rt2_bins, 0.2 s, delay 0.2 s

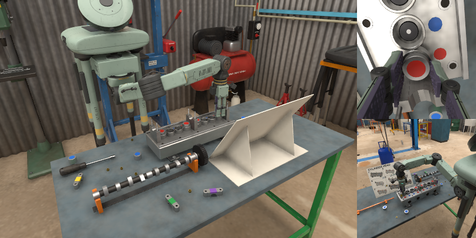R 542 381 118, 0 0 -100, -97 24 0, 33. Base. Camera 1382 -326 652, -77 43 -47, 50 86 -3

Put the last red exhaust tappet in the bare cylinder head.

0 128 128 128 128 128 128 152 128 128 128
